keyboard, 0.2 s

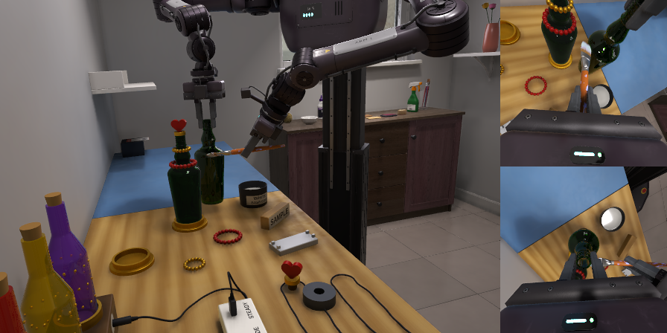R -134 162 1060, 0 100 1, 99 0 -16, 26. L -22 232 981, -55 79 28, 19 -20 96, 10. Base. Camera 429, -2 27 96, 100 6 0

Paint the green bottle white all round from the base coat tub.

R> s1 e23 x26 L> w1 x10
